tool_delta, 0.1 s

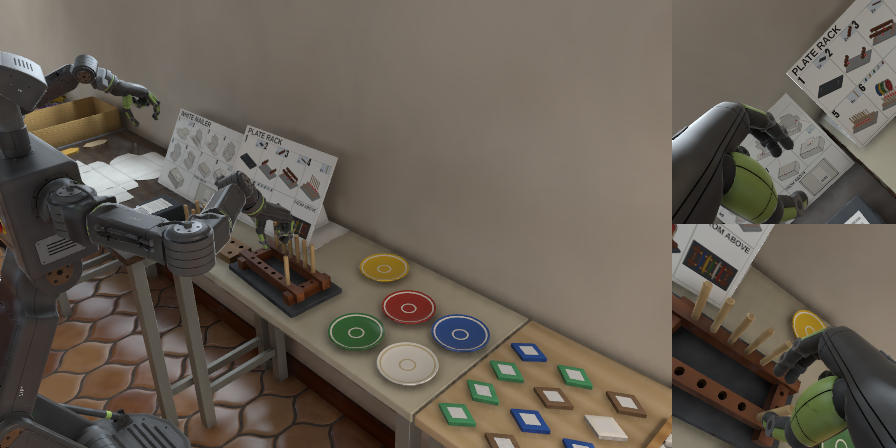R -184 830 1383, -1 100 0, 77 0 64, 37, tips 15 21 124, 23 72 125, 7 73 125, -10 40 65, -21 39 59. L -609 651 1843, 16 98 8, -86 18 -48, 44, tips 15 -17 124, 24 -76 126, 6 -76 125, -10 -40 66, -22 -39 59. Base. Camera 998, -2 49 87, 100 3 0

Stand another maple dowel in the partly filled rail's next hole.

R551497492500500500501i500500500m500500499r500500501l500500500 L499500501500500500501t500500500i500500499m500500500r500500500l501500500 B500500500
